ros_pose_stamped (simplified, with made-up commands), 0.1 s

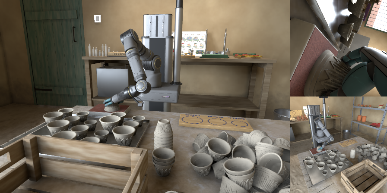R 386 -157 63, -59 -60 -54, 71 -71 1, 62, tips 11 4 105, 17 80 105, 3 77 105. Base. Camera 1384 247 379, -95 -21 -25, -22 98 0
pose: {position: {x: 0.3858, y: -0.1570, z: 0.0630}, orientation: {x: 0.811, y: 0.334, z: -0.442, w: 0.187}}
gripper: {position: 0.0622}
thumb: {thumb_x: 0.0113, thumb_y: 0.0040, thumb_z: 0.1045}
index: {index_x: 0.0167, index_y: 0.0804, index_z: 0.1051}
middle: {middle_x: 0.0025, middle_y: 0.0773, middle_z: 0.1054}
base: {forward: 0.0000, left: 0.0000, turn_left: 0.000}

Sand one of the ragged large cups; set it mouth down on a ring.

pose: {position: {x: 0.3724, y: -0.1404, z: 0.0608}, orientation: {x: 0.812, y: 0.335, z: -0.441, w: 0.183}}
gripper: {position: 0.0468}
thumb: {thumb_x: 0.0157, thumb_y: 0.0159, thumb_z: 0.1046}
index: {index_x: 0.0176, index_y: 0.0705, index_z: 0.1060}
middle: {middle_x: 0.0027, middle_y: 0.0712, middle_z: 0.1054}
base: {forward: 0.0000, left: 0.0002, turn_left: 0.000}
